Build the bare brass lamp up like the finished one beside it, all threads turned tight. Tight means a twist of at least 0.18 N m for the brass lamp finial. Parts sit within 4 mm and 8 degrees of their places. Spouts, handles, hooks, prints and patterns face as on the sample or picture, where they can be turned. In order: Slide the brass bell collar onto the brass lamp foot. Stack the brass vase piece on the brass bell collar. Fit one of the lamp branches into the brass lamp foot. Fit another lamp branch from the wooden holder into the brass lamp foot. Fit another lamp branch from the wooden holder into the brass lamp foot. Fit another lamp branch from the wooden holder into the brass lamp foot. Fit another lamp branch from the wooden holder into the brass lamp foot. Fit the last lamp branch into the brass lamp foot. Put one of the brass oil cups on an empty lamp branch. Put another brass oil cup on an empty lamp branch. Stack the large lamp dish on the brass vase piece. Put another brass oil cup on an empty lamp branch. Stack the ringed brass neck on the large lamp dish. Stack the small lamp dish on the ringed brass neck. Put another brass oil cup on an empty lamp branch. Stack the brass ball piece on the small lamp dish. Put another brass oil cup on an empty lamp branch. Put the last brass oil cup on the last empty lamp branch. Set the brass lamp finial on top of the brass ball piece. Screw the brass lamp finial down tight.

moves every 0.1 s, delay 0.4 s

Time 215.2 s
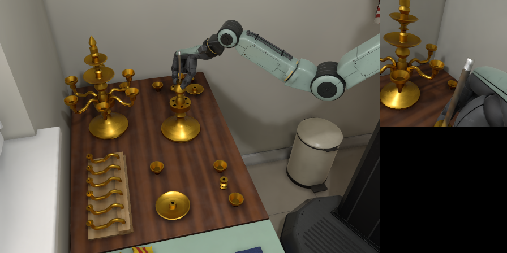C542 R492692527471593476431498572008t520535648i521571650m508554575r486551567e610666494

R502497501t500495500i499505500m500500501r500500501
R504495503t500491500i498511499m500500502r500498506
R508490505t500489499i498516498m500499508r501497508
R513485506t500494500i499510499m500499506r501497508
R519479503500501499500t500499500i500503500m500498509r500499506
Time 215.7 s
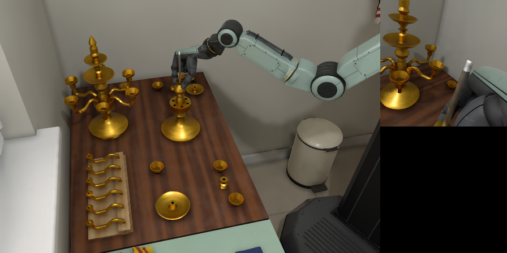C542 R492692527471593476431497573013t520532649i521575651m508554575r486551567e610666494

R523474498501501498500t500502501m500500507r500500504
R525470488501501497500t500502500m500500506
R524469477501502497500r500500502
R517471466502503497500r500500501
R508475458502503496500
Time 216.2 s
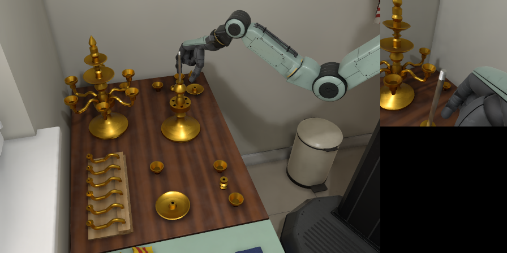C542 R501682529471593477432497573026t520524649i520588650m508551587r486548578e613668495

R499478455502502496500
R492481454502502496500
R487483453501502497500
R484484453501501498500
R482486455501501498500
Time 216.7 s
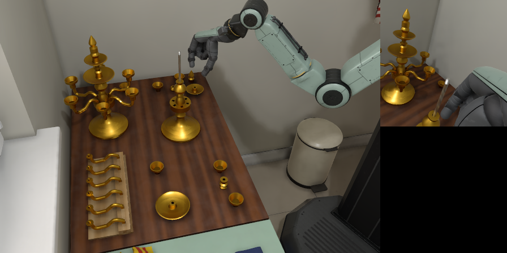C542 R508667511475595482436498577025t520525649i520587650m508552589r486548580e611668486

R480486456501501498500
R479486456501501498500
R479486457
R479486457
R479485457501501500500
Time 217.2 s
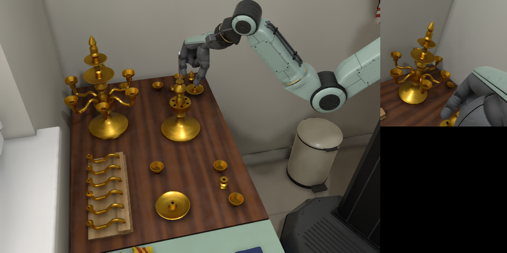C542 R500658486479597485438498579025t520525649i520587650m508552589r486548580e600661473

R480484457
R481484457500500499500
R483483459
R487482461
R491483467
